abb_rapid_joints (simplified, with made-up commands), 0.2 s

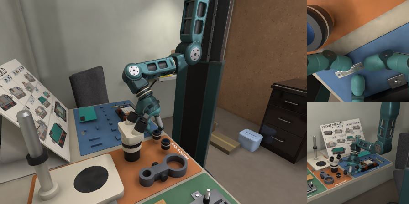R joints 32 -4 86 34 -103 62, 310 -72 800, 0 0 -100, -2 -100 0, 20, tips 0 -18 136, 16 9 136, -16 9 136. Torso joints 807. Base. Camera 769 213 1160, -80 -46 -38, -50 86 2
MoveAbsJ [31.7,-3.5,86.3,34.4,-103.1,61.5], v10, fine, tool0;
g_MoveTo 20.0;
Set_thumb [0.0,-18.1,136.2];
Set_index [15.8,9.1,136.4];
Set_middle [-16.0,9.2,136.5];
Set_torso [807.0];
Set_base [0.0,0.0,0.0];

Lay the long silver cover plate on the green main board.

MoveAbsJ [31.7,-3.5,86.0,34.4,-103.0,61.5], v10, fine, tool0;
g_MoveTo 12.6;
Set_thumb [0.0,-13.7,136.2];
Set_index [11.9,7.2,136.3];
Set_middle [-12.0,7.3,136.4];
